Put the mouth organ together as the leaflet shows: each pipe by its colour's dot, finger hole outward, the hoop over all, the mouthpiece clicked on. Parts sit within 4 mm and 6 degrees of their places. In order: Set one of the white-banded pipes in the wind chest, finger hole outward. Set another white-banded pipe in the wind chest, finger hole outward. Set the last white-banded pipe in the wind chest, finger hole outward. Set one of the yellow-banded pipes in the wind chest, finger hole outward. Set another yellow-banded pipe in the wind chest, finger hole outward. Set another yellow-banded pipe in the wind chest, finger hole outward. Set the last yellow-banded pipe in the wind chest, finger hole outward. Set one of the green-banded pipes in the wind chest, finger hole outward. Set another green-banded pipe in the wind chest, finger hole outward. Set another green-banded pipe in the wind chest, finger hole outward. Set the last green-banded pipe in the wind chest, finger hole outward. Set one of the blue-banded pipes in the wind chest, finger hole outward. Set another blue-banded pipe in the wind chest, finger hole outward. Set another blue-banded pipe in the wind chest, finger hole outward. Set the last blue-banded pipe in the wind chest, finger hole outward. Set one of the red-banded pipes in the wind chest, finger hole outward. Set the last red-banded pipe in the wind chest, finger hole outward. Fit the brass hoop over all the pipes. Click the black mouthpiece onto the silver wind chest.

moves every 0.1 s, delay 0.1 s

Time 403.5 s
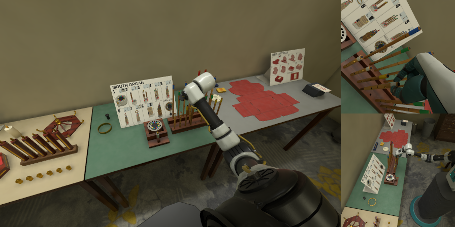C544 R525627400523597511457500590000t515536624i516558625m507544564r490541557l478541552e549621310 E468544

R436499488499523499500r500501499l500501499
R433499490499524499500
R433499493500524499500
R434498496500522499500
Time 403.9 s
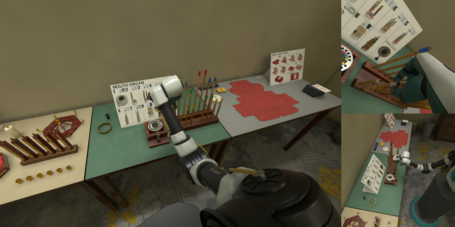C544 R501628395525597502488501599000t515536624i517558625m507545563r490542556l478542551e513620306 E468544

R439498498501519499500
R445498500501515500500
R456499500501511500500
R467500500500508500500
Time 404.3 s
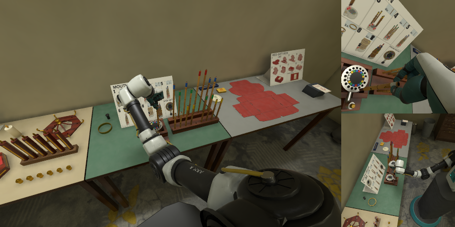C544 R479627394526597496513500599000t515536624i517558625m507545563r490542556l478542551e495609306 E468544

R477501499500505500500
R484501499
R492501498
R497499498
